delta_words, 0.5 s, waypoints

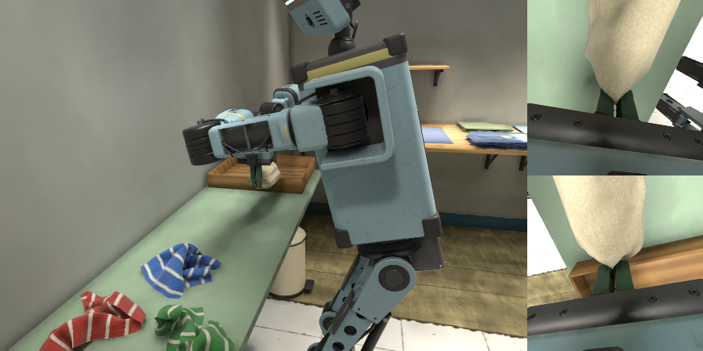R 18 430 1360, -2 100 -5, -96 -1 28, 4. L -36 429 1185, 2 100 4, 96 0 -29, 5. Base. Camera 548, -1 32 95, 100 3 0

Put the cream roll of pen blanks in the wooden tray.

R right 0 tipaway 0 close 4 L up 1 away 1 tipleft 1 close 5 B500489500
